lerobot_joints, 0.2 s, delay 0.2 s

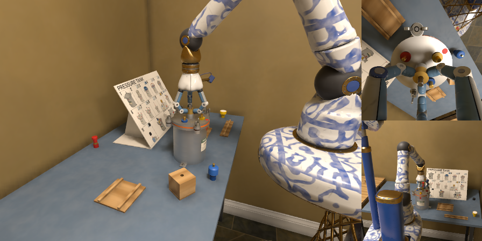R joints -13 24 -22 111 10 46 -122, 480 -44 189, 0 -3 -100, -31 95 -3, 24, tips 0 -22 131, 17 9 131, -16 9 130. Torso joints 581. Base. Camera 276 649 453, 30 -87 -38, -94 -33 0
{"j1.pos": -13.3, "j2.pos": 24.3, "j3.pos": -22.3, "j4.pos": 111.2, "j5.pos": 10.2, "j6.pos": 46.4, "j7.pos": -122.5, "grip.pos": 17, "thumb_x.pos": 0.0, "thumb_y.pos": -21.9, "thumb_z.pos": 130.9, "index_x.pos": 17.3, "index_y.pos": 8.7, "index_z.pos": 130.9, "middle_x.pos": -15.7, "middle_y.pos": 9.5, "middle_z.pos": 130.5, "t1.pos": 581.5, "forward.pos": 0.0, "left.pos": 0.0, "turn_left.pos": 0.0}

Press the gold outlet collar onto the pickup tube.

{"j1.pos": -13.3, "j2.pos": 23.7, "j3.pos": -22.3, "j4.pos": 111.2, "j5.pos": 9.7, "j6.pos": 47.0, "j7.pos": -122.2, "grip.pos": 6, "thumb_x.pos": 0.0, "thumb_y.pos": -4.6, "thumb_z.pos": 119.5, "index_x.pos": -6.8, "index_y.pos": -4.1, "index_z.pos": 111.5, "middle_x.pos": 6.3, "middle_y.pos": -3.4, "middle_z.pos": 111.8, "t1.pos": 581.6, "forward.pos": 0.1, "left.pos": 0.0, "turn_left.pos": 0.0}
